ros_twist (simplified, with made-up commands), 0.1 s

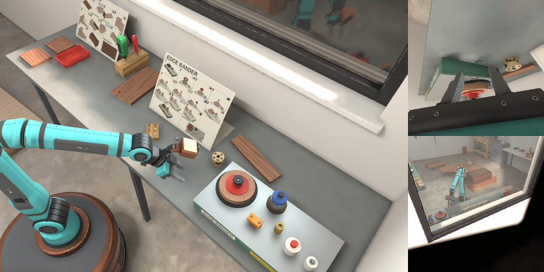R 474 -454 100, 40 -48 -78, 77 64 0, 48. Base. Camera -23 -933 1175, 51 38 -77, 62 -79 2

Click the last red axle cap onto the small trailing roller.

twist: {linear: {x: -0.002, y: 0.223, z: -0.050}, angular: {x: -0.01, y: 0.01, z: 0.26}}
gripper: {position: 0.048}
cmd_vel: {linear: {x: 0.000, y: 0.000}, angular: {z: 0.00}}
